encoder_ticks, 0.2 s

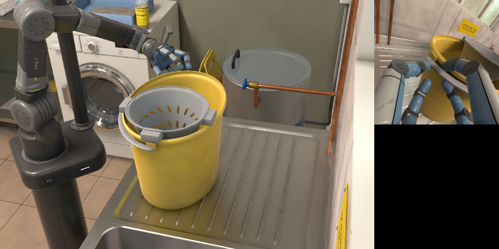R joints -30 8 63 117 87 -83 51, 266 437 1143, 97 19 -14, 13 -93 -34, 34, tips 0 -25 147, 25 0 146, -2 25 147, -25 0 146. Camera 1458 -154 1860, -73 37 -57, 47 88 -4
1704,2140,2762,3384,3033,1107,2624,34,0,-25,147,25,0,146,-2,25,147,-25,0,146

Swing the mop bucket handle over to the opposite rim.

1714,2115,2764,3371,3060,1123,2526,34,0,-25,146,25,0,147,0,25,147,-25,0,147
